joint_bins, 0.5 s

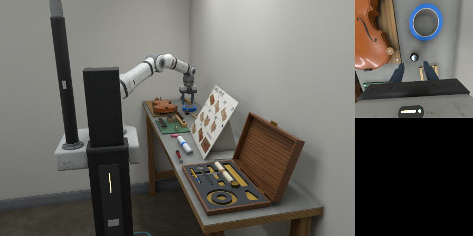R joints 44 65 44 7 66 -49, 625 -508 89, 13 2 -99, 4 -100 -2, 52. Torso joints 551. Base. Camera -1338 -75 582, 94 -17 -29, -18 -98 -1

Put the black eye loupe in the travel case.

128 132 126 128 126 128 120 128 128 128 128
